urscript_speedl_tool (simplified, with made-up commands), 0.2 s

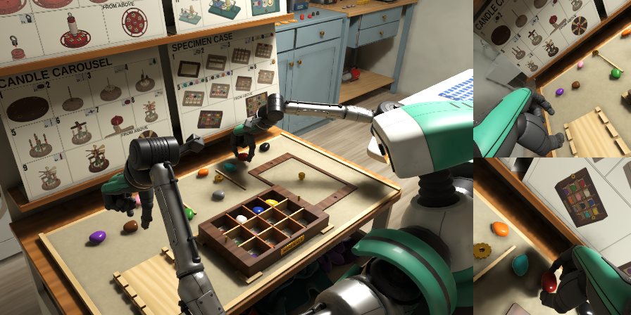R 25 673 1174, 0 100 1, -76 -1 65, 21, tips 15 21 124, 16 70 125, 7 44 71, -10 40 63, -21 40 57. L -194 524 666, -1 100 0, 71 1 -70, 22, tips 15 -21 124, 15 -73 126, 6 -43 74, -10 -40 66, -21 -39 60. Base. Camera 709, 0 50 87, 100 -1 0

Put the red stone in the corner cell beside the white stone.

right: speedl(in_tool([0.031, -0.019, -0.162, 0.02, -0.01, -0.22]), a=5)
right: rq_move(239)
right: set_thumb([0.000, 0.000, 0.000])
right: set_index([0.000, 0.000, 0.000])
right: set_middle([0.000, 0.000, -0.006])
right: set_ring([0.000, 0.000, -0.006])
right: set_little([-0.002, -0.001, -0.006])
left: speedl(in_tool([0.000, 0.000, 0.000, 0.00, 0.00, 0.00]), a=5)
left: rq_move(197)
left: set_thumb([0.000, 0.000, 0.000])
left: set_index([0.000, 0.000, 0.000])
left: set_middle([0.000, 0.000, 0.000])
left: set_ring([0.000, 0.000, 0.000])
left: set_little([0.000, 0.000, 0.000])
set_base([0.000, 0.000, 0.00])
